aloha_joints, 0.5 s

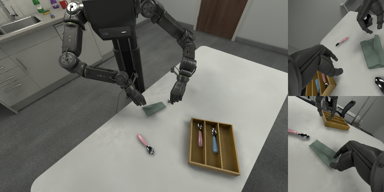R joints 61 9 -97 86 35 -43 66, 449 149 63, -15 23 -96, 82 57 0, 7, tips 13 25 105, 13 53 105, 5 37 62, -8 34 55, -18 33 50. L joints 2 50 -5 104 64 -53 -24, 494 326 118, 15 -3 -99, -82 55 -14, 16, tips 12 -19 105, 13 -59 105, 6 -37 62, -8 -34 55, -18 -33 50. Torso joints 753. Camera 951 217 714, -64 -8 -76, 0 100 -10
[0.027, 0.876, -0.092, 1.822, 1.118, -0.930, -0.417, 0.20, 0.012, -0.019, 0.105, 0.013, -0.059, 0.105, 0.006, -0.037, 0.062, -0.008, -0.034, 0.055, -0.018, -0.033, 0.050, 1.060, 0.164, -1.701, 1.503, 0.618, -0.754, 1.156, 0.09, 0.013, 0.025, 0.105, 0.013, 0.053, 0.105, 0.005, 0.037, 0.062, -0.008, 0.034, 0.055, -0.018, 0.033, 0.050, 0.753]

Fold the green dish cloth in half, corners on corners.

[0.099, 0.928, -0.218, 1.821, 1.371, -1.098, -0.771, 0.20, 0.013, -0.019, 0.105, 0.013, -0.059, 0.105, 0.006, -0.037, 0.062, -0.008, -0.034, 0.055, -0.018, -0.033, 0.050, 1.060, 0.164, -1.701, 1.503, 0.618, -0.755, 1.156, 0.09, 0.013, 0.025, 0.105, 0.013, 0.054, 0.105, 0.005, 0.037, 0.062, -0.008, 0.034, 0.055, -0.017, 0.033, 0.050, 0.753]
